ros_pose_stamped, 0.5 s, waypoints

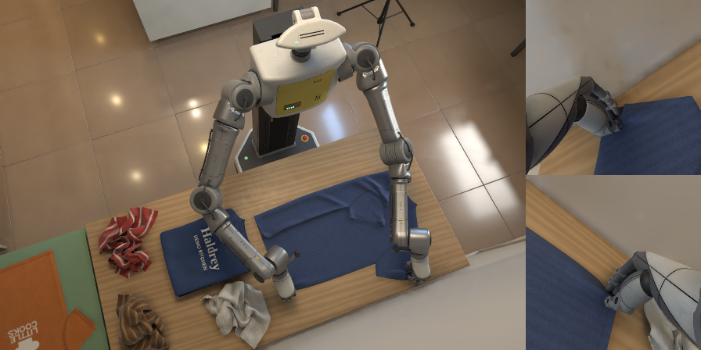R 738 -278 817, 0 0 -100, 100 -1 0, 10, tips 16 35 134, 25 61 136, 6 61 136, -11 62 132. L 853 221 817, 0 0 -100, -100 0 0, 10, tips 16 -37 135, 25 -64 135, 6 -63 135, -11 -63 131. Base. Camera 780 -403 2459, -31 12 -94, 34 94 0
right_pose: {position: {x: 0.7383, y: -0.2783, z: 0.8172}, orientation: {x: 0.710, y: 0.705, z: 0.000, w: 0.000}}
right_gripper: {position: 0.0096}
right_thumb: {thumb_x: 0.0160, thumb_y: 0.0355, thumb_z: 0.1344}
right_index: {index_x: 0.0247, index_y: 0.0612, index_z: 0.1362}
right_middle: {middle_x: 0.0063, middle_y: 0.0614, middle_z: 0.1358}
right_ring: {ring_x: -0.0112, ring_y: 0.0620, ring_z: 0.1316}
left_pose: {position: {x: 0.8533, y: 0.2208, z: 0.8172}, orientation: {x: -0.706, y: 0.708, z: 0.001, w: 0.000}}
left_gripper: {position: 0.0105}
left_thumb: {thumb_x: 0.0162, thumb_y: -0.0369, thumb_z: 0.1350}
left_index: {index_x: 0.0246, index_y: -0.0639, index_z: 0.1354}
left_middle: {middle_x: 0.0064, middle_y: -0.0632, middle_z: 0.1354}
left_ring: {ring_x: -0.0113, ring_y: -0.0633, ring_z: 0.1315}
base: {forward: 0.0000, left: 0.0000, turn_left: 0.000}

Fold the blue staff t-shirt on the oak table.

right_pose: {position: {x: 0.7337, y: -0.2784, z: 0.8131}, orientation: {x: 0.707, y: 0.707, z: -0.001, w: -0.001}}
right_gripper: {position: 0.0000}
right_thumb: {thumb_x: 0.0176, thumb_y: 0.0448, thumb_z: 0.1346}
right_index: {index_x: 0.0248, index_y: 0.0512, index_z: 0.1344}
right_middle: {middle_x: 0.0063, middle_y: 0.0518, middle_z: 0.1357}
right_ring: {ring_x: -0.0112, ring_y: 0.0522, ring_z: 0.1317}
left_pose: {position: {x: 0.8477, y: 0.2211, z: 0.8118}, orientation: {x: -0.707, y: 0.707, z: 0.001, w: -0.001}}
left_gripper: {position: 0.0000}
left_thumb: {thumb_x: 0.0180, thumb_y: -0.0464, thumb_z: 0.1347}
left_index: {index_x: 0.0246, index_y: -0.0542, index_z: 0.1355}
left_middle: {middle_x: 0.0065, middle_y: -0.0538, middle_z: 0.1354}
left_ring: {ring_x: -0.0113, ring_y: -0.0525, ring_z: 0.1316}
base: {forward: 0.0004, left: 0.0000, turn_left: 0.000}
